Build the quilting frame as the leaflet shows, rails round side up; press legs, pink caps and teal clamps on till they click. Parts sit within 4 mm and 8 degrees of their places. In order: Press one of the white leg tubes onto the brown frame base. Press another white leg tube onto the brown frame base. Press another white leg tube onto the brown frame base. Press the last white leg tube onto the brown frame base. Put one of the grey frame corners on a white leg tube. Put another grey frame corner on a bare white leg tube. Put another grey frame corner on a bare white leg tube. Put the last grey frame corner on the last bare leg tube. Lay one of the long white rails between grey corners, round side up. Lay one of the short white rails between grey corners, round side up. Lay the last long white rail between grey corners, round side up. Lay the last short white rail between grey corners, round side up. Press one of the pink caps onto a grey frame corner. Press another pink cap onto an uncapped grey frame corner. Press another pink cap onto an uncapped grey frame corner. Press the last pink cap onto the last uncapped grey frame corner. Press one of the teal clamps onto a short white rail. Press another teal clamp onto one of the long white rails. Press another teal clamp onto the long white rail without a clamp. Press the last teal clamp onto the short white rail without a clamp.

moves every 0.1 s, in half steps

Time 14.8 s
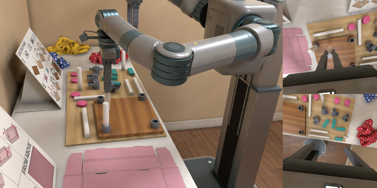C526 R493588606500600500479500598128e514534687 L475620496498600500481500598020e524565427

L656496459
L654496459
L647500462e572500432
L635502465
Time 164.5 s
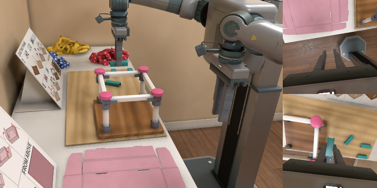C526 R480613548500600500479500598026e480546636 L560606429500600500481500598031e633558389

R533466405
R525490424
R515508451
R509516477
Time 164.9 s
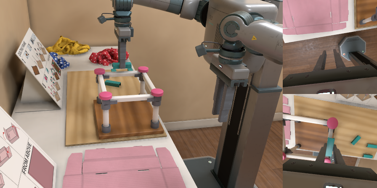C526 R483611536500600500479500598026e478543622 L561606429500600500481500598031e633558389

R505514494
hold
hold
hold
hold
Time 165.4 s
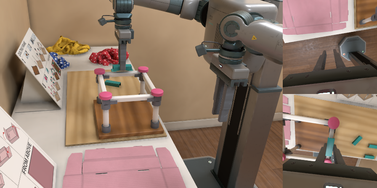C526 R484613535500600500479500598026e478544621 L561606429500600500481500598031e633558389

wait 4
R502500504
R500506504
R500510504
R500512502
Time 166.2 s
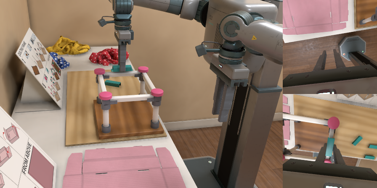C526 R483614536500600500479500598026e478545621 L561606429500600500481500598031e633558389

R500512502
R502514502
R502514502
R502514502
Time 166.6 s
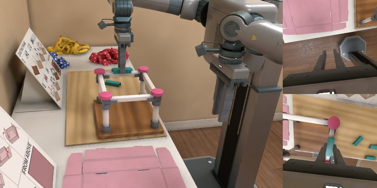C526 R483616536500600500479500598026e478547621 L561606429500600500481500598031e633558389

R502512502
R502512502
R502512502
R502514502
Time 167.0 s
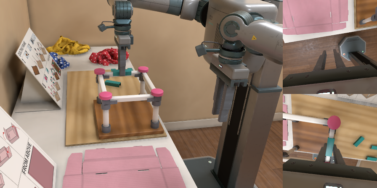C526 R483619535500600500479500598026e477548621 L561606429500600500481500598031e633558389

R502514502
R502514504
R502520504
R502522504
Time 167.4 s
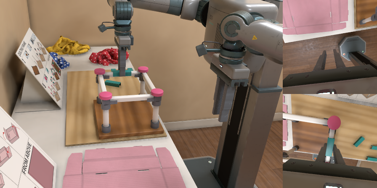C526 R483619535499600500479500598026e477549621 L561606429500600500481500598031e633557389

hold
R500498502
hold
hold
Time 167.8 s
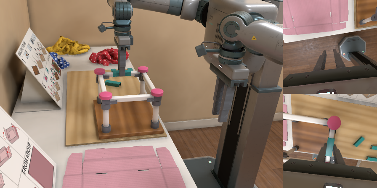C526 R483619535500600500479500598026e477549621 L560606429500600500481500598031e633558389

hold
hold
hold
R504500504500500500511
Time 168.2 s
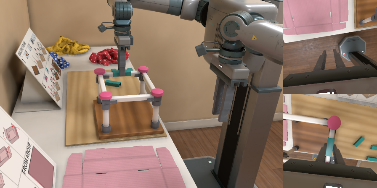C526 R483619535500600500479500598027e477549621 L561606429500600500481500598031e633558389

hold
hold
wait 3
R502472504
R499448512500504500500
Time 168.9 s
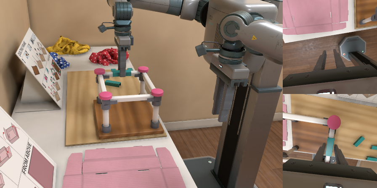C526 R483619536500600500479500598037e477549621 L561606429500600500481500598031e633558389

R489432543500512500500
R481444580500524500500
R471486614500532500500
R467532629500536500500e524522625
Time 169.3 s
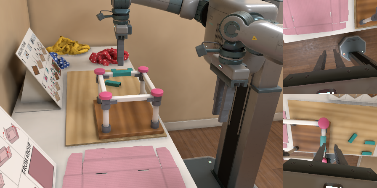C526 R481610546500600500490500599037e480544632 L561606429500600500481500598031e633558389

R467570633500538500500e528542624
R467584629500538500500e533550618
R470592625500536500500e538554611
R473594620500534500500
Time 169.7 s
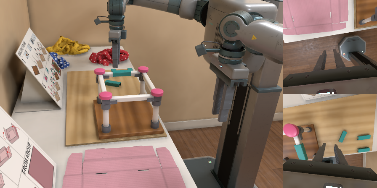C526 R475621565500600500509500600037e485552652 L560606429500600500481500598031e633557389

R476600608500530500500
R478600592500526500500
R482592568500520500500
R489580547
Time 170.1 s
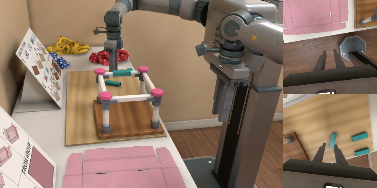C526 R471640584500600499527500596037e492561666 L561606429500600500481500598031e633558389

R495560526502506500500
R499540512
R502520504500502502500
hold
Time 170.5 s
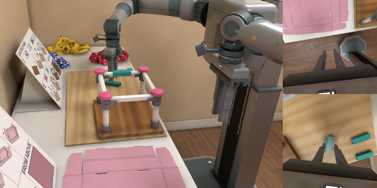C526 R470648587500600500530500595037e493566667 L560606429500600500481500598031e633558389

R502502502
hold
hold
hold
R500510500
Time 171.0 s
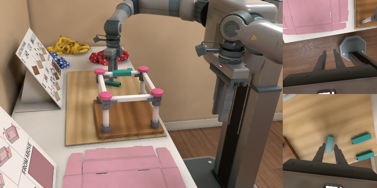C526 R470649587500600500530500595037e493566668 L561606429500600500481500598031e633558389

R500524498500500498500
R500532498
R500532498
R500524500
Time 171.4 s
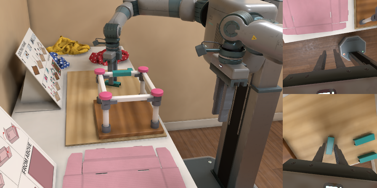C526 R470652586501600500530500595037e492569667 L561606429500600500481500598031e633558389

R500516502
R502508502
hold
hold
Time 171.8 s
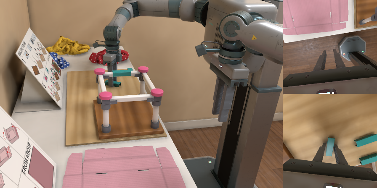C526 R469655586501600500530500595037e492570666 L561606429500600500481500598031e633558389

R502500502500500500463
hold
hold
R502498502
hold
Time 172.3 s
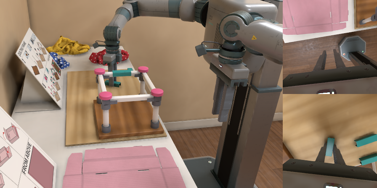C526 R470656586501600500530500595026e492570666 L561606429500600500481500598031e633558389

hold
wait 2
R502472502e498478500
R502442500
R500398498
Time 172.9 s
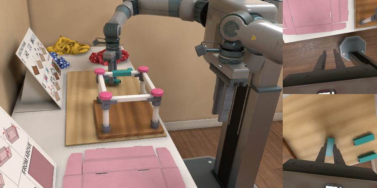C526 R469650586501600500530500595026e492567667 L560606429500600500481500598031e633558389

R501370494500502500500
R500352478500508500500
R501354456500516500500
R498370425500526500500e466426428
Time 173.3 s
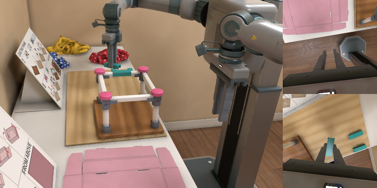C526 R469627582500600500536500593026e491556666 L561606429500600500481500598031e633558389

R497390399502536500500
R496416373500546500500
R498438359500552500500
R497456351500554500500
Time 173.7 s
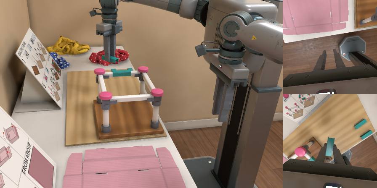C526 R468613561501600501559499581026e484546647 L560606429500600500481500598031e633557389

R497464349500554500500e465470349
R497466347498554502500e475468348
R497468347498556502500e485470349
R497470347498556502500
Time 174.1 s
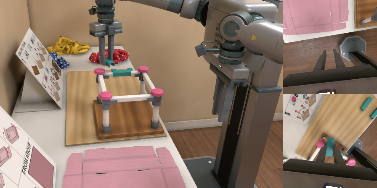C526 R467608538501600501579499561026e479541622 L560606429500600500481500598031e633557389

R495474348498556502500
R494486354498552504500
R497502367498548504500
R498524395498538502500
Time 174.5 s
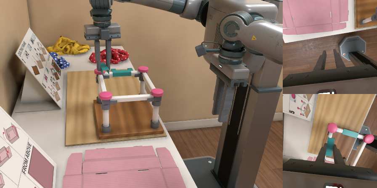C526 R467606510501600501595499531026e479538596 L561606429500600500481500598031e633557389

R498540427498528502500
R498544462498516502500
R500536486
R500520498
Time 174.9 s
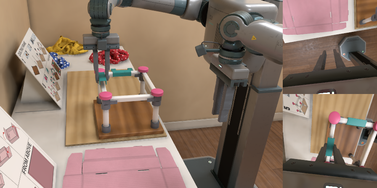C526 R466612502500600500598500521026e480542587 L560606429500600500481500598031e633557389

hold
hold
hold
R502500502
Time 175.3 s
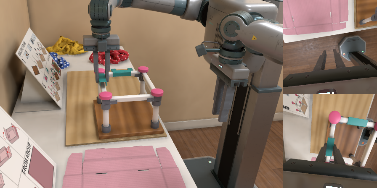C526 R466613502500600500598500521026e480543587 L561606429500600500481500598031e633557389

R502506504
R504510504500502500500
R504512504
R502512502
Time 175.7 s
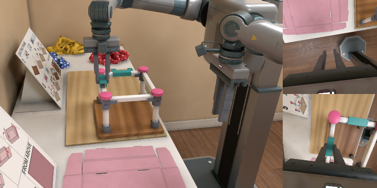C526 R466615503500600500598500520026e480544587 L561606429500600500481500598031e633557389

R502512502
R502514502
R502514502
R502514502
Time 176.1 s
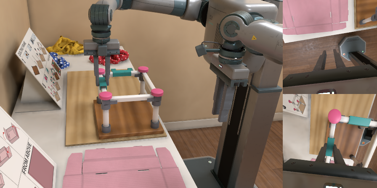C526 R466617502500600500598500520026e480545587 L561606429500600500481500598031e633557389

R502512502
R502512502
R502512504
R502512504
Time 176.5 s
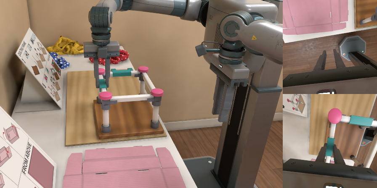C526 R466619502500600500598500520026e480547587 L561606429500600500481500598031e633557389

R502516504
R502520504
R502522504
hold
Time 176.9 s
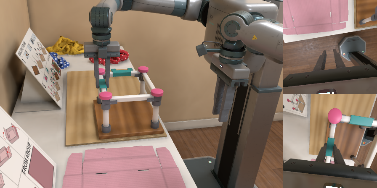C526 R466620502500600499598500520026e480547587 L561606429500600500481500598031e633557389

R500500502500500500500
hold
hold
hold
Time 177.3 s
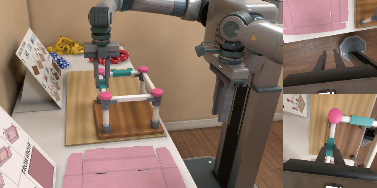C526 R466619502500600499598500520026e480547587 L560606429500600500481500598031e633557389

hold
hold
R504498504502500500511
hold
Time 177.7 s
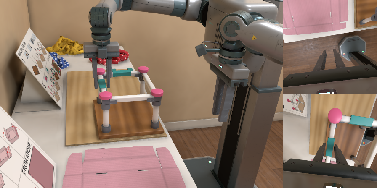C526 R466620502500600500598500520037e480547587 L561606429500600500481500598031e633557389

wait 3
R502498502
hold
hold
R502472504
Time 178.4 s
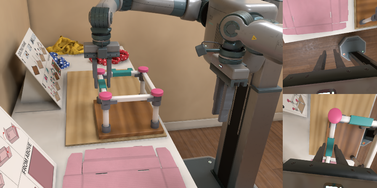C526 R466620502500600500598500520037e480547587 L561606429500600500481500598031e633557389

R501444508
R501406526
R504390553
R503410595
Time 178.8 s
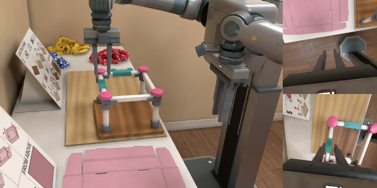C526 R466607506500600500598500520037e480540590 L561606429500600500481500598031e633557389

R504450629
R503500649
R503530653
R505548654
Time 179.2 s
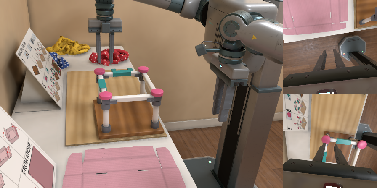C526 R467604531499600500598501520037e479537613 L560606429500600500481500598031e633557389

R505554652e508530642
R505556652
R505554652
R505554654
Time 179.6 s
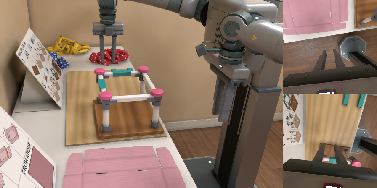C526 R467613556499600500598501520037e481543638 L561606429500600500481500598031e633557389

R505554654
R505556654e550538630
R505554652502498498500e558532627
R505554652
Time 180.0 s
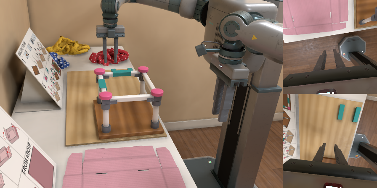C526 R468623582500600500598500521037e489549661 L561606429500600500481500598031e633557389

R505554652
R503556649
R504558647
R505562637e579528589
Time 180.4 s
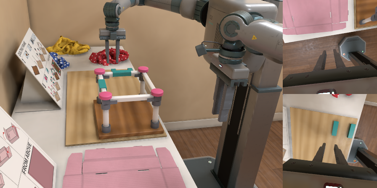C526 R468633607500600500598500521037e503556681 L561606429500600500481500598031e633557389

R504564623
R505566595
R502562569
R502552540
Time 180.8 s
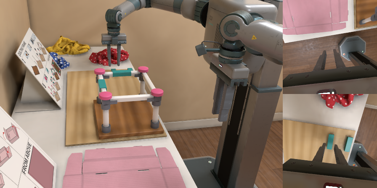C526 R468644622501600500598499521037e513560692 L561606430500600500481500598031e633558389

R502536522
R501520508
hold
hold
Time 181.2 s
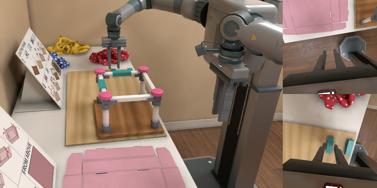C526 R468648624500600501598499521037e515562693 L560606429500600500481500598031e633558389

hold
hold
hold
R502498498
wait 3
R502512498
